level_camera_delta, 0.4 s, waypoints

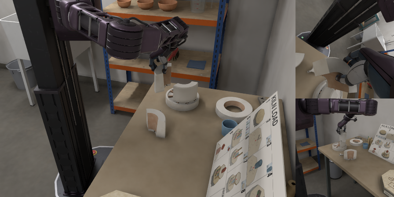R 42 491 925, 23 97 12, -83 13 55, 23, tips 16 26 105, 21 64 105, 3 62 104, -8 33 56, -17 33 50. Base. Camera 712, -1 56 83, 100 2 0

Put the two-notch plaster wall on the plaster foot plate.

R502535608501470500485t501532486i499485496m501486494r500500500l500500500 B500500500
